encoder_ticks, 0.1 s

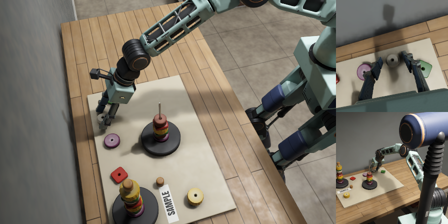R joints 4 65 19 57 -24 30 7, 820 77 39, 49 8 -87, 18 -98 0, 62. Torso joints 393. Base. Camera 660 651 844, -6 -57 -82, -99 11 0
2096,2791,2265,2701,1769,2394,2132,62,393,0,0,2048

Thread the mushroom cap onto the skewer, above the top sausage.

2096,2791,2265,2702,1769,2394,2132,39,393,0,0,2048
